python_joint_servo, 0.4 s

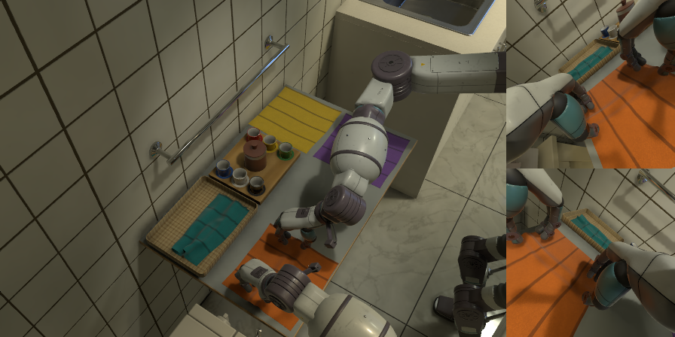R joints 104 0 -99 89 -139 85 -81, 677 278 38, 0 0 -100, 100 -5 0, 34, tips 22 31 153, 30 85 155, 6 85 154. L joints 49 61 -22 97 69 -59 -8, 720 457 38, 0 0 -100, -91 41 0, 36, tips 21 -30 153, 29 -86 155, 6 -86 155. Torso joints 444. Base. Camera 507 987 1278, 24 -58 -78, -94 -35 -2
right.servo_j([1.822, -0.007, -1.732, 1.555, -2.433, 1.488, -1.417])
right.gripper.move(0.034)
right.move_thumb(0.022, 0.031, 0.153)
right.move_index(0.030, 0.085, 0.155)
right.move_middle(0.006, 0.085, 0.154)
left.servo_j([0.848, 1.063, -0.381, 1.699, 1.201, -1.034, -0.147])
left.gripper.move(0.036)
left.move_thumb(0.021, -0.030, 0.153)
left.move_index(0.029, -0.086, 0.155)
left.move_middle(0.006, -0.086, 0.155)
torso.move(0.444)
base.move(0.000, 0.000, 0.000)

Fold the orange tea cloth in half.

right.servo_j([1.821, -0.008, -1.732, 1.567, -2.429, 1.498, -1.409])
right.gripper.move(0.029)
right.move_thumb(0.022, 0.034, 0.153)
right.move_index(0.030, 0.082, 0.154)
right.move_middle(0.006, 0.083, 0.154)
left.servo_j([0.840, 1.070, -0.377, 1.705, 1.205, -1.031, -0.146])
left.gripper.move(0.026)
left.move_thumb(0.022, -0.035, 0.154)
left.move_index(0.029, -0.082, 0.155)
left.move_middle(0.006, -0.080, 0.154)
